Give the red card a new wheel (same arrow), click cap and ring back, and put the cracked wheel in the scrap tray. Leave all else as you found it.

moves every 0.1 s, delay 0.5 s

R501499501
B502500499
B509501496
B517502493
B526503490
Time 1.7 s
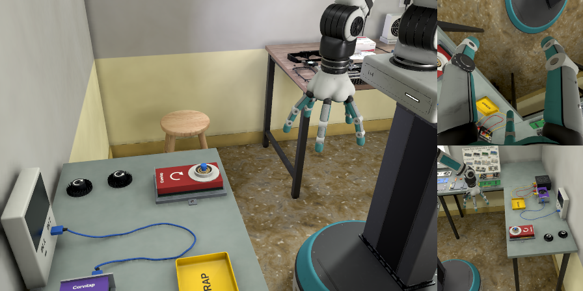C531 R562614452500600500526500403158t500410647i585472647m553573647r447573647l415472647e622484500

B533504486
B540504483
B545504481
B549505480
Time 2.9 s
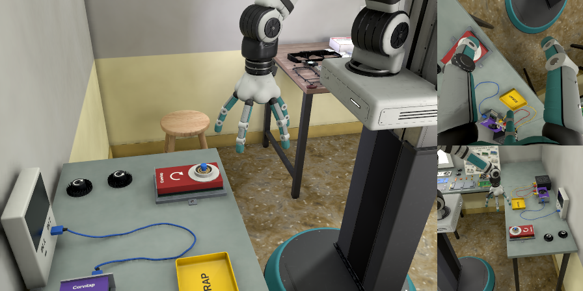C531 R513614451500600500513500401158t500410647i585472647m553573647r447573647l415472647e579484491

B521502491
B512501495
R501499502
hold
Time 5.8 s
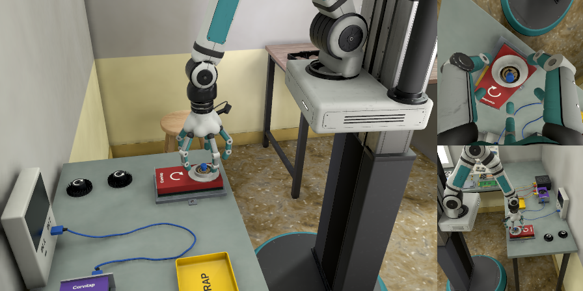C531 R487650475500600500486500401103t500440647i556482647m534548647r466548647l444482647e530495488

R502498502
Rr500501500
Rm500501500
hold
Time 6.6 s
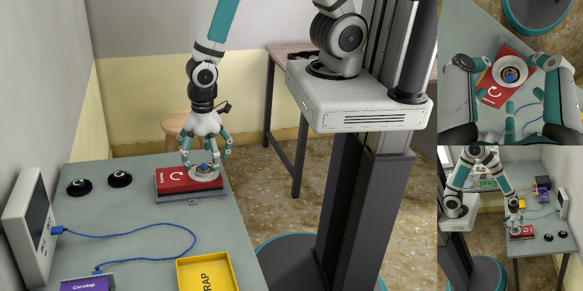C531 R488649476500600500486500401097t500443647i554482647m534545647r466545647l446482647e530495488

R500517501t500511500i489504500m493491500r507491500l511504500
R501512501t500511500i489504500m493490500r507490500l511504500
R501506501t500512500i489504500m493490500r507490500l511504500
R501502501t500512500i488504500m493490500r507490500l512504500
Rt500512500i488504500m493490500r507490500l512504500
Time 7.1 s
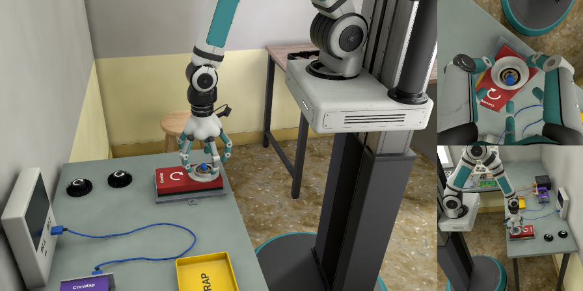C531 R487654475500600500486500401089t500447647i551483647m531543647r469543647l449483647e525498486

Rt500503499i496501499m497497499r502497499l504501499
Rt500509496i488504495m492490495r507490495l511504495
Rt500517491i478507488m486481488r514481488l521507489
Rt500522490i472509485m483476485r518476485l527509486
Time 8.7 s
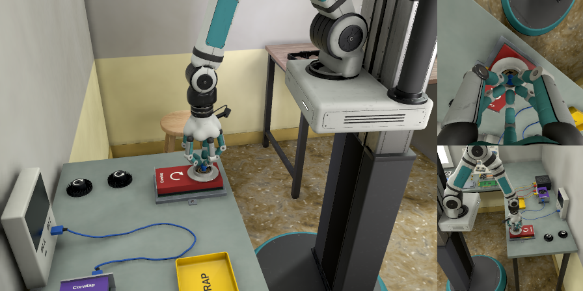C531 R487651476500600500486500401010t500484638i511497636m507510636r493509636l488496636e528496487

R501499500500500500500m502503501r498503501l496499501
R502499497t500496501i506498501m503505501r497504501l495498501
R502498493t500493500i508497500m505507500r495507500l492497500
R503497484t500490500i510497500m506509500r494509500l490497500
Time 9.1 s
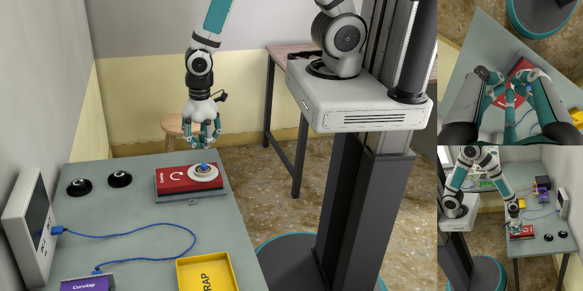C531 R485647491500600499486499401032t500474645i521492644m514518645r486518645l478493645e531493496

R504497475t500489500i511497500m507510500r493510500l489496500
R505500471t500488500i512496500m507510500r493510500l488496500
R505505472t500488500i512496500m507510500r493510500l488496500
R503508480500500500500t500489500i512496500m507510500r493510500l488496500
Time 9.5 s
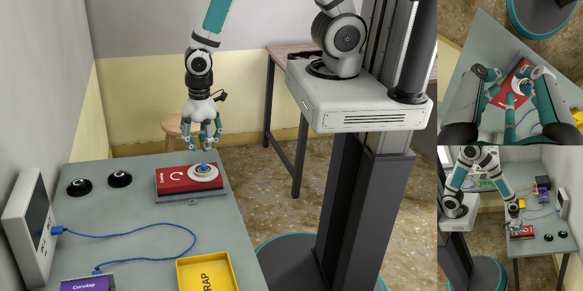C531 R485647490500600499486499401044t500470647i528491647m517524647r482524647l472491646e531493495

R502509491t500489500i511496500m507510500r493510500l488496500
R501506498t500492500i508497500
hold
hold
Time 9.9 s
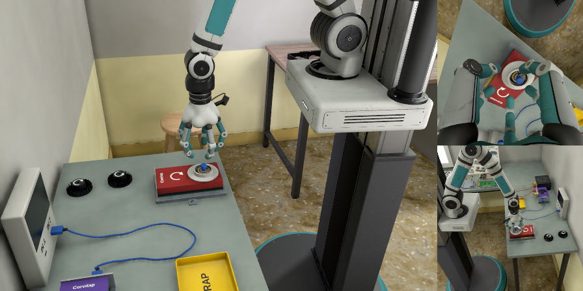C531 R486646481500600500486500401067t500458647i539487647m524533647r476533647l461487646e532493491

Rm501501500
R501500501t500501500i499500500m500499500r500499500l501500500
R501505502t500504500i496502500m498496500r503496500l504501500
R501511502t500508500i493503500m495494500r505494500l507503500
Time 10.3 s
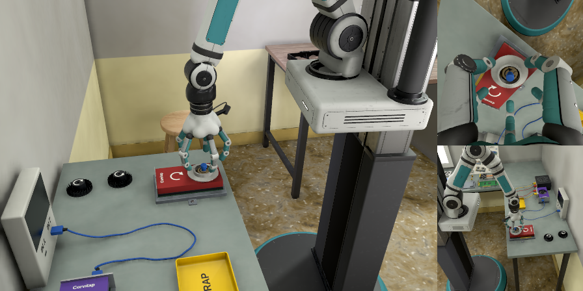C531 R487650475500600500486500401095t500444647i552483647m532545647r467545647l447483646e529496487

R501515502t500510500i490504500m494492500r506492500l510504500
R501516502t500511500i489504500m493491500r507491500l511504500
R501512502t500512500i488504500m493490500r507490500l511503500
R501507502t500512500i488504500m493490500r507490500l511503500
Rt500512500i488503500m493490500r507490500l511503500
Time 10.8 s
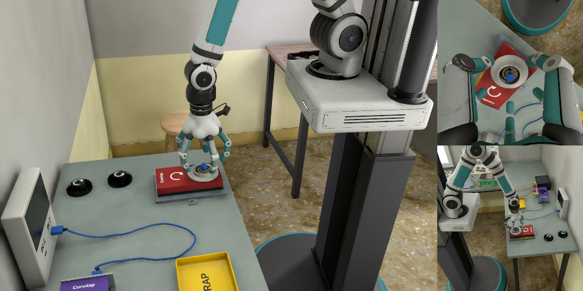C531 R487651475500600500486500401095t500444647i553483647m533545647r467545647l447482646e528496487

R501500501t500511500i489503500m493490500r507490500l511504500
Rt500505500i494502500m497496500r503496500l506502500
Rt500502499i497501499m498498499l501501500
Rt500511495i485505493m491488493r509488493l513504494
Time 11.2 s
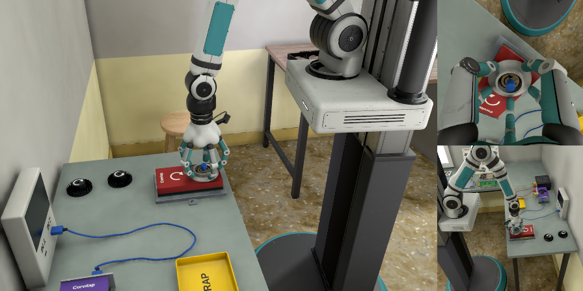C531 R487658475500600500486500401067t500459647i539488647m525534647r476534647l460487647e522501486

Rt500519491i475508487m484478487r515479488l523508488
R501498501t500524489i469510483m481473483r519474483l530510484
R501493501t500523489m482474484l528509485
R501488501
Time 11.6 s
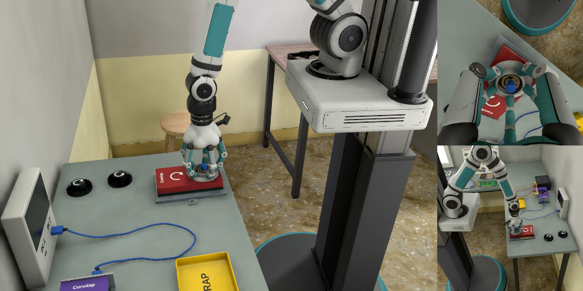C531 R487658475500600500486500401052t500467648i532490648m520528648r480528648l467489647e522501486

R501485501
R501483501
R501484501
R500485508
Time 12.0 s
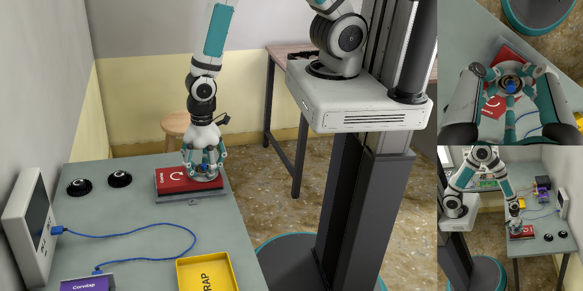C531 R487657475500600500486500401049t500468647i531491647m519527646r481527646l469490646e523500486

R498486517
R496489530
R495493540i469508483r519476485
R495499546
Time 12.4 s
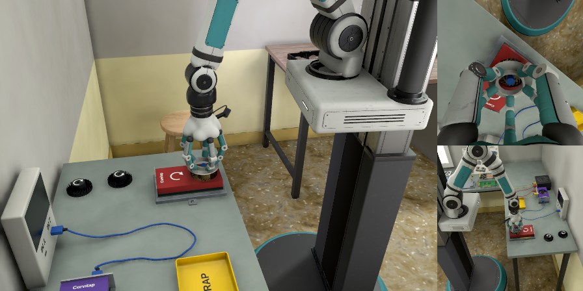C531 R487652475500600500486500401049t500468647i531491647m519527646r481527646l469490646e527497487

R495504547
R495514543
R496525537
R497533526
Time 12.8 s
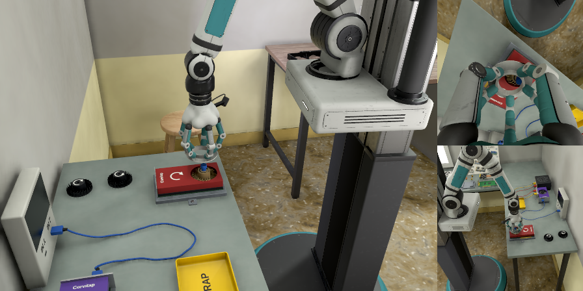C531 R486647485500600500486500401049t500468646i531491647m519527646r481527646l469490646e531493492

R499536514
R500532505
R501525502
R501517501
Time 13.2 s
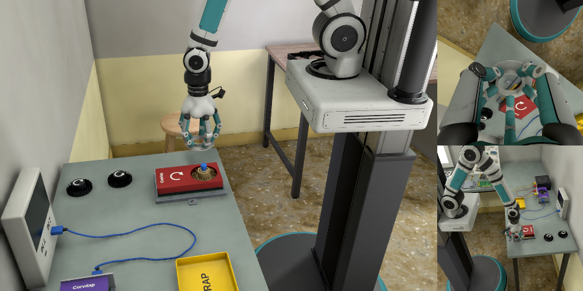C531 R484651504500600499486499401049t500468647i531490647m519527646r481527646l469490646e528495502

R501510500
R501504500
Ri470509483r518475484l528509485
hold
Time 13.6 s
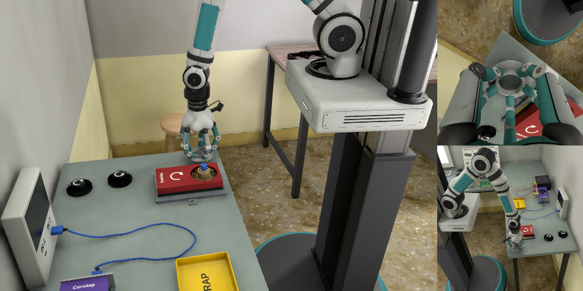C531 R483666509501600500486500401049t500468647i531490647m519527646r481527646l469490646e516505506

hold
Rt500515494i479506491m487483491r512483491l519506491
Rt500504499i495502499m497496499r503496499l505502499
Rt500499500i501500500m501500500r500501500l499500500
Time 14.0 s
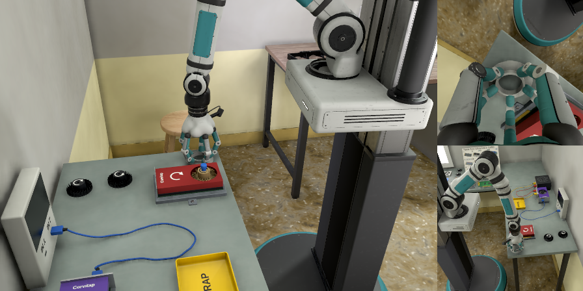C531 R483669509500600500486500401049t500468646i531491646m519527646r481527646l469490646e512509507

R501501500
R501501500t500499500m500501500r500501500
R501500500i501500500m500501500r500501500l499500500
R501497500t500496500i503499500m502503500r498503500l497499500
R501492500t500492500i507497500m504506500r495506500l493498500
R501484501r496505500
R501476500t500496500i504498500m502503500r498503500l496499500
R501466497
R502460492r500499500
R505462480
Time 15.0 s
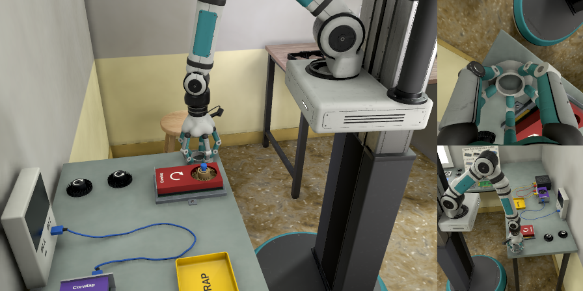C531 R483668509500600500486500401057t500464647i534490647m521530647r479530647l466489646e512509507

R506468467
R507479457
R508491452
R508499454
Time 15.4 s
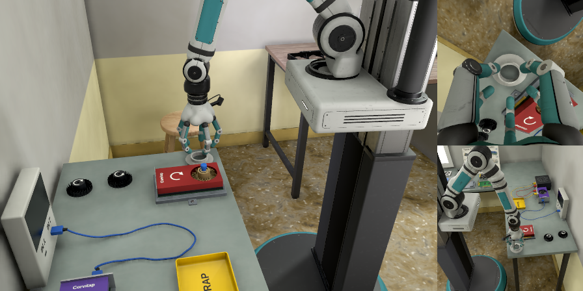C531 R483656508500600500486500401067t500458647i539487647m524534647r476534647l461487646e520501506

R507502459
R505504471
R504504483
R502502494
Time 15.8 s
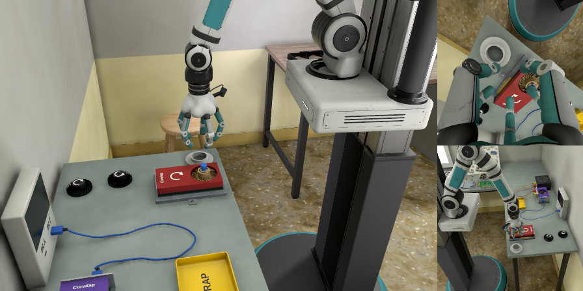C531 R485645492500600500486500401067t500458647i539487647m524534647r476533647l461487646e532492498

R501500499
hold
hold
R501508501t500502500i498501500m499498500r501499500l501500500
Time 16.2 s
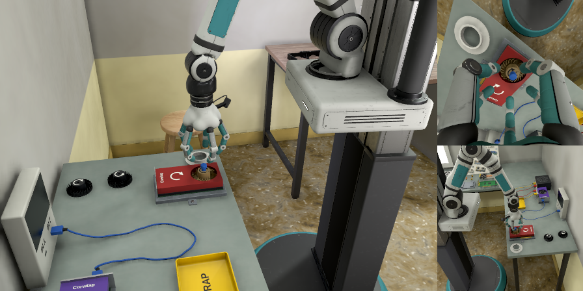C531 R487646477500600501486501401067t500458647i539487647m524534647r476533647l461488646e533493489

R501516501t500506500i495502500m497495500r503496500l505501500
R500518501t500509500i492503500m495493500r505493500l508502500
R500516501t500511500i490503500m494491500r507491500l510503500
R501512502t500511500i489503500m493490500r507490500l511504500
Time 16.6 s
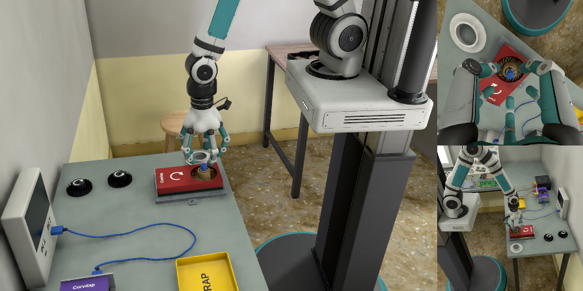C531 R487647475500600500486500401067t500458647i539487647m524534647r476533647l461488646e532493488

R502507502t500511500i488504500m493490500r507490500l511504500
R501502501t500511500i488504500m493490500r507490500l511504500
Rt500512500i488504500m493490500r508490500l512504500
Rt500512500i488504500m493490500r508490500l512504500
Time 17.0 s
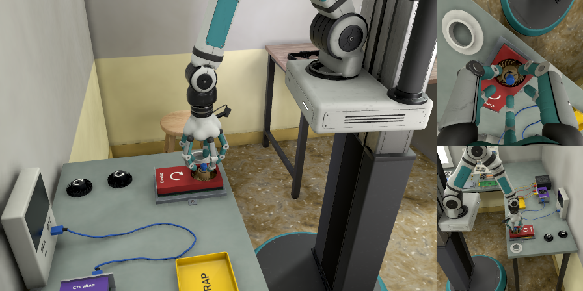C531 R487653475500600500486500401055t500465647i534489647m521529647r479529647l466489647e528497487

Rt500506499i494502499m496495499r504495499l506502499
Rt500503499i494502499m496495499r503495499l506502499
Rt500506497i492502496m495493496r505493496l506502497
Rt500513493i483506489m489485489r511485489l516505490
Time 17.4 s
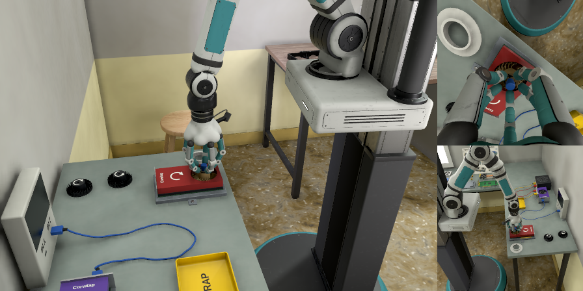C531 R487656476500600500486500401024t500481647i520494647m512517647r488516647l480493647e524499486

Rt500520488i474508481m484478481r517478481l524508483
R501497501m484478481r517478481l524508483
R501493501i476508483m485479482
R501490501
R501487501m484479482
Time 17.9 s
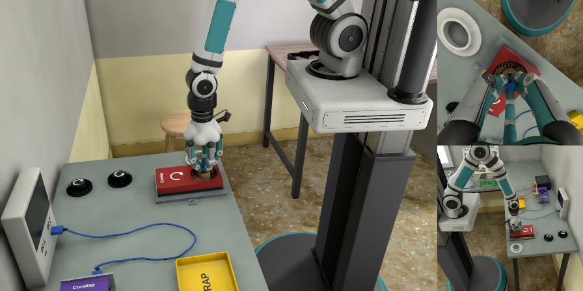C531 R487656475500600500486500401013t500486647i513496647m509512647r491512647l486496647e524499486

R501487501t500519488i475509482
R500485499
R495484491
R490486480
R485490468
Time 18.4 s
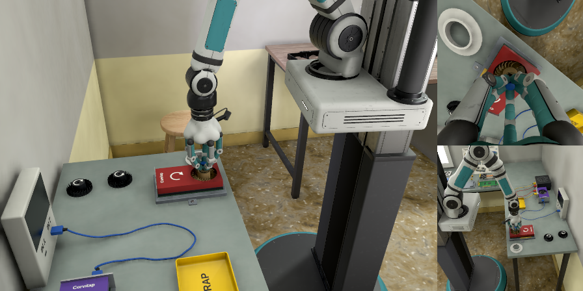C531 R487654476500600500486500401012t500487647i513496647m509511647r491511647l487496646e526498487

R481495461r517478481
R480501458
R480507459
R483518464
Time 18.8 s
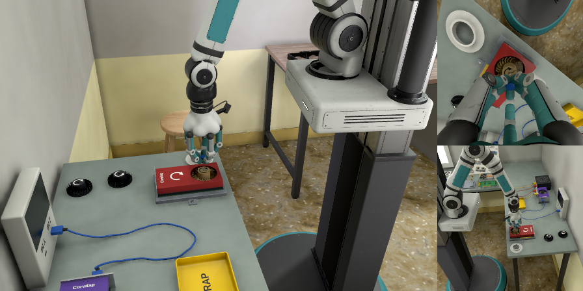C531 R487648474500600500486500401012t500487647i513496647m508511647r491511647l487496646e531495487

R486529471
R491536481
R496537491
R499531498
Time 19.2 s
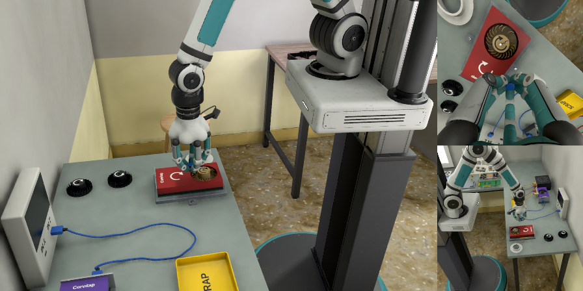C531 R477647455500600500486500401012t500487647i513496647m508511647r491511647l487496646e527500477

R501523501
R501514501
R501508501
hold
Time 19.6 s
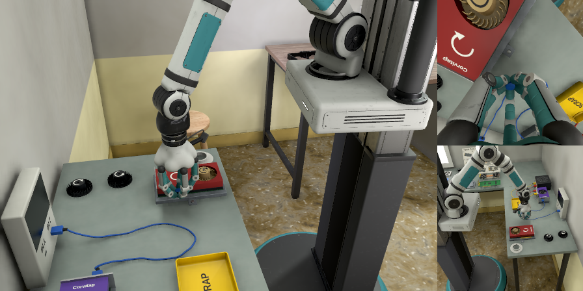C531 R471660444501600500486500401012t500487647i513496647m508511647r491511647l487496646e517512469

hold
hold
Rt500510495i487505493m491488492r509488492l513504493
Rt500501500i499500500m500499500r500499500l501500500
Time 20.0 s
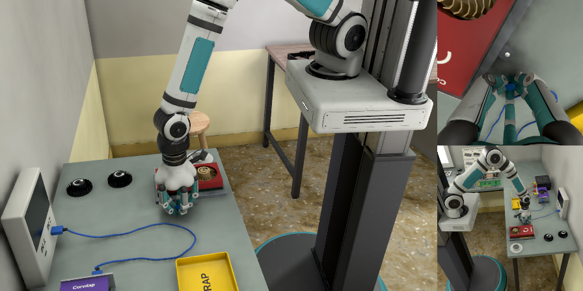C531 R471669444500600500486500401012t500487647i513496647m508511647r491511647l487496646e514517467

R501500501t500499500i501500500m500501500r500501500l499500500
Rm500501500r500501500
Rt500499499i500500499m500500499r500500499l499500499
Ri501500499m500501499r499501499
Rt500495499i505499499m503504499r497504499l495499499
R501498501t500491499i509497499m505507499r495507499l491497500
R501495501t500489500i511496500m507509500r494509500l488496501
R501490501t500489500i511496500m507509500r494509500l488496501
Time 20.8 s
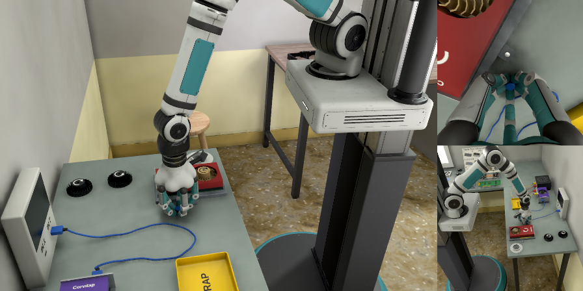C531 R471669444500600500486500401016t500485647i515495647m510513648r490513648l485495647e514517467

R501483502t500490500i511497500m506509500r494509500l489496500
R501476502t500490500i511497500m506509500r494509500l490496500
R504469507t500489500i511497500m507509500r493509500l489496500
R507465514t500489500i511496500m507510500r493510500l489496500
R513470526t500491500i509497500m506508500r494508500
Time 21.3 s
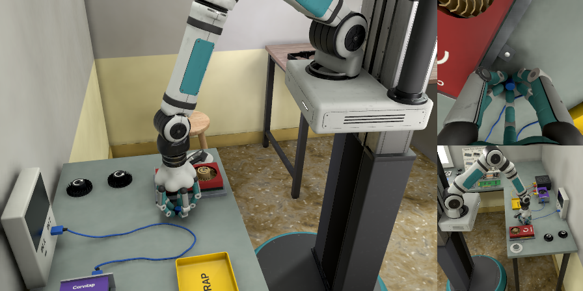C531 R471668444500600500486500401034t500475646i523492646m515520646r485520646l476492646e514516467

R518479537
R522488543
R522495545
R521500542
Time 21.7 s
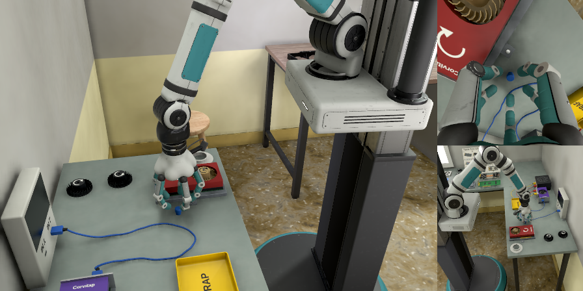C531 R472659445500600500486500401055t500464646i534489646m521529646r479529646l465489646e519510470

R518503536
R513504526
R508504516
R504502507
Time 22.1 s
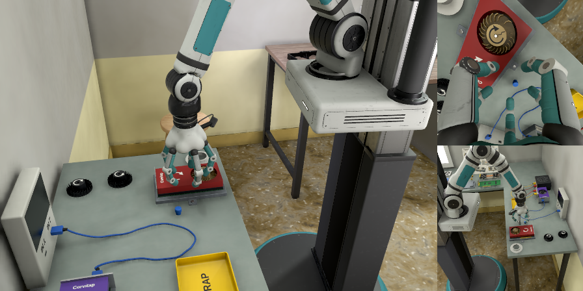C531 R480650461500600499486499401074t500455646i543486646m527536646r474536646l458486646e528498482

hold
R501499501
hold
R501500501t500501500i499500500m499499500r501499500l501501500
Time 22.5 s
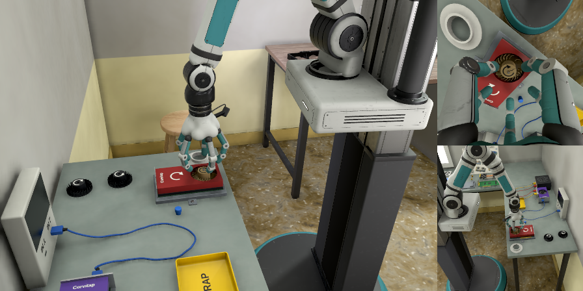C531 R486651474500600499486499401074t500455646i543486646m527537646r473537646l457486646e528496487

R501507501t500505500i496501500m497496500r503496500l504502500
R501514501t500508500i493502500m495493500r505493500l508503500
R501516501t500510500i490503500m494491500r506491500l510503500
R501515501t500511500i490503500m493491500r507491500l511503500
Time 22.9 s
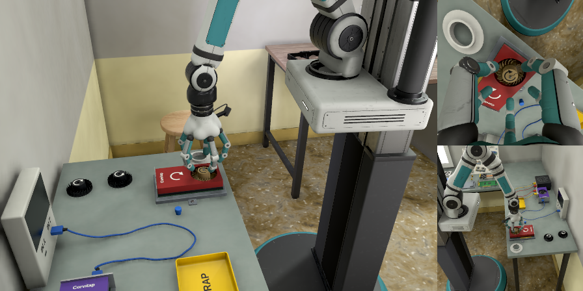C531 R487652475500600500486500401074t500455646i543486646m527537646r473537646l457486646e528496487

R501511501t500511500i490503500m493491500r507490500l511503500
R501506502t500511500i490504500m493491500r507490500l511504500
Rt500511500i490504500m493490500r507490500l511504500
Rt500504500i489504500m497496500r503496500l505502500
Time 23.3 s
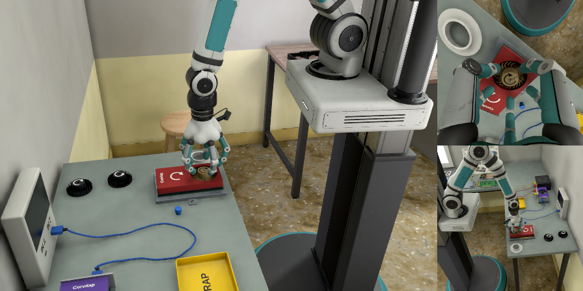C531 R487657475500600500486500401060t500462646i537488646m523531646r478531647l464488646e524499486

Rt500504500i496501500m497496500r501499500l505502500
Rt500502499i498500499m497496498r503496498l504501498
R501497501t500507497i492502495m494491495r507490494l511503495
R501494500t500510495i488504493m491488492r510486492l515504492
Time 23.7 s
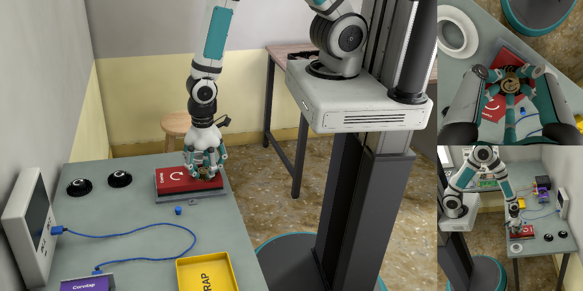C531 R487660476500600500486500401037t500474646i527491646m516522647r484521647l474492647e521502485

R501489501l514504493
R501483501i488504494r509488493
R501479501l514505493
R501476499t500510495m491489493r510488493
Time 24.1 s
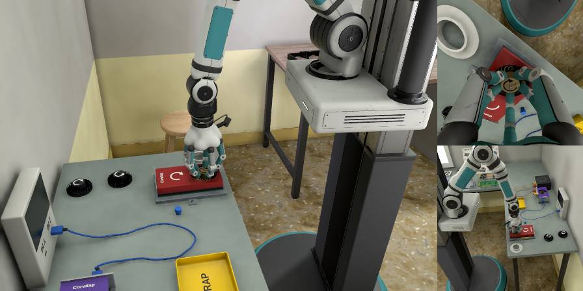C531 R487660476500600500486500401030t500478647i523493647m514519647r486519647l478493647e521501485

R504479486i487504494l515505492
R507484472t500511495i486505493m490488493r511487492l516505492
R510490461t500512494i485505492m489486491r512486491l517505491
R511495456i484505492
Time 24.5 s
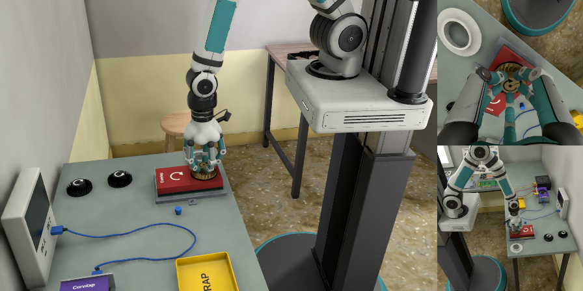C531 R487653476500600500486500401029t500478646i522493646m513518646r486518647l478493647e527497487

R511500454i484506491m489485490r512485490l518506490
R511505454
R511513457
R510521463
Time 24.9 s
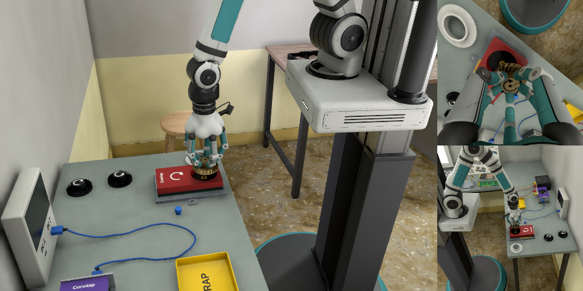C531 R490646465500600500486500401029t500478646i522493646m513518646r486518647l479493647e534494483

R507529475
R504534486
R502530495
R501523500
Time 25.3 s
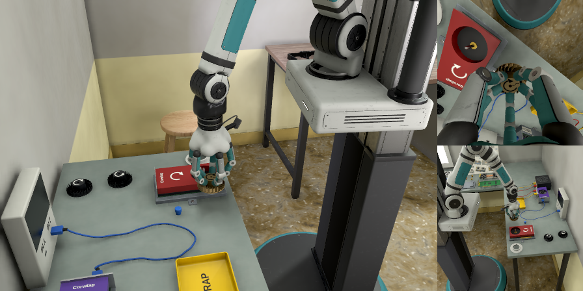C531 R493648446500600500486500401028t500479646i522493646m513518646r487518647l479493646e535495475

R501514502
R501508502
hold
Rt500513494m488486491l518504491
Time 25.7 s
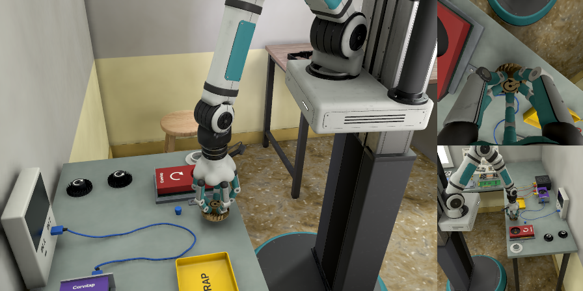C531 R496661436500600500486501401028t500479646i522493646m513518646r487518647l479493646e529504463

hold
hold
Rt500506497i492503496m494493496r506492496l509502496
Rt500500499i499500500m500499500r500499500l500501500
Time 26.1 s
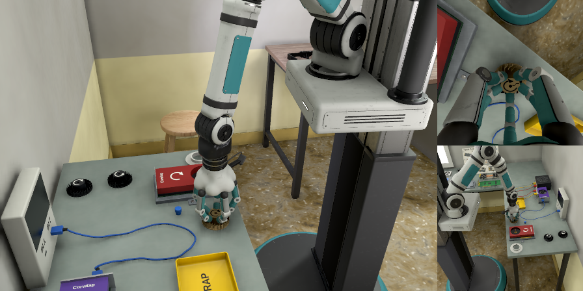C531 R496667436500600500486500401028t500479646i522493646m514518646r487518646l479493646e525510460

R501500501t500499500i501500500m501500500r500501500l499500500
Rm500501500r500501500
R501500501t500499500i501500500m500501500r500501500l500500499
R501499501r499501500l499499500
R501496501t500495500i505499500m503504500r497504500l495498500
R501491501t500491500i509497500m505508499r494508499l491496500
R501483501t500489500i511496500m507510499r493510499l489496500
R498477502t500488500i512496500m507510500r493510500l489496500
R485477507t500488500i512496500m507509500r493510500l489497500
R470482511t500490500i510497500m506508500r495508500l491497500
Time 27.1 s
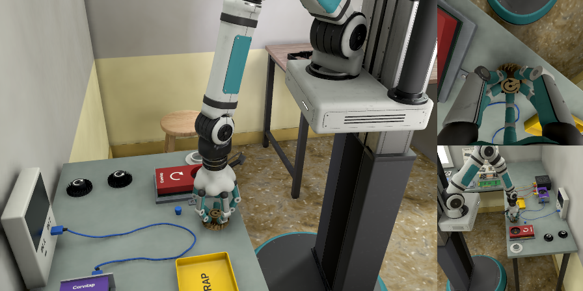C531 R495667436500600500486500401033t500476646i524492646m515520647r486519647l477493646e525509460

R459489515i505498500r496505500
R453494517m502503500
R450498518
R450499518l499500500
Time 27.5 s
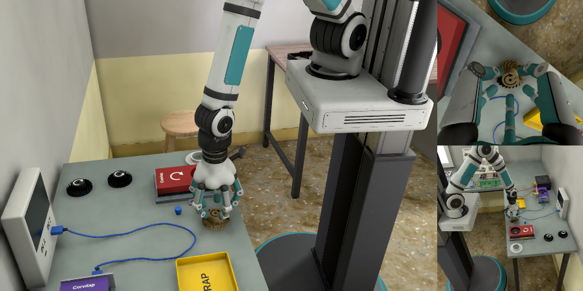C531 R495661436500600500486500401055t500465646i535489646m521529646r479528646l467489646e528505463

R451499518
R451499518
R451499517
R451499517
